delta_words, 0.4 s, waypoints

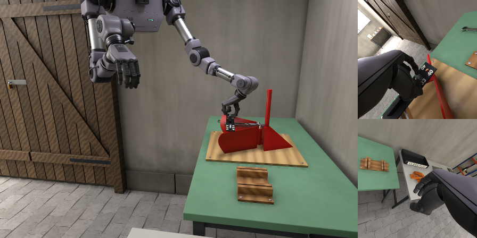R -173 121 839, 0 100 0, 62 0 -78, 27, tips 15 26 125, 22 68 126, 5 68 125, -13 68 121, -33 69 109. L 274 389 1294, 0 100 0, 85 0 -53, 4, tips 15 -32 108, 22 -58 110, 5 -45 62, -12 -43 56, -28 -40 51. Base. Camera 516, -1 29 96, 100 3 0

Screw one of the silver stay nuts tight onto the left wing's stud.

R right 0 open 1t500500500i500501500m500500500r500500500l500500500 L near 1 ccw 3 close 1t500500500i500500500m500500500r500500500l500500500 B500500500
